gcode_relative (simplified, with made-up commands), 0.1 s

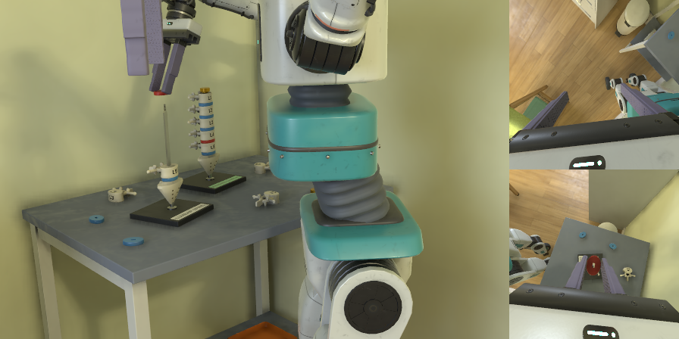R 382 -352 1080, 28 32 -90, 75 -66 0, 34. L 293 369 1212, 0 0 -100, 0 -100 0, 128. Base. Camera 154 1223 1287, 1 -97 -26, -100 0 -4

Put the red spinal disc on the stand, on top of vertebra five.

T1 G91 G1 X-1.0 Y-0.8 Z-5.1 A0.1 B0.0 C2.9 S24.1
